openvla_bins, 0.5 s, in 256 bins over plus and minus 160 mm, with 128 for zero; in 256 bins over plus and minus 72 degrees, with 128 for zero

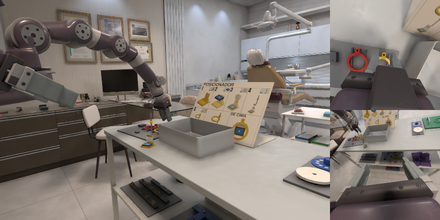R -197 -25 360, 56 35 75, 77 11 -63, 94. L 10 48 1135, 30 86 41, 68 10 -72, 33. Base. Camera 320, -4 -98 -17

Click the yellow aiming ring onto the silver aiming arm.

128 128 128 128 128 128 255 128 149 131 127 128 127 90 128 128 128
